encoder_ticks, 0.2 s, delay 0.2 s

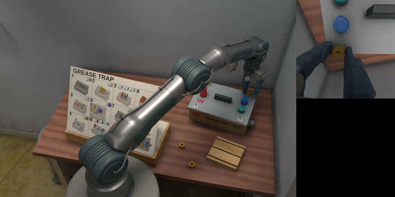R joints 63 65 41 0 73 -9, 376 -677 139, 0 0 -100, 81 59 0, 35. Torso joints 248. Base. Camera -573 -78 1197, 69 -10 -72, -20 -98 -6
2764,2789,2520,2047,2882,1946,35,248,0,0,2048

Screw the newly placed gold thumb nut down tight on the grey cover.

2774,2750,2599,2050,2839,1298,35,248,0,0,2048
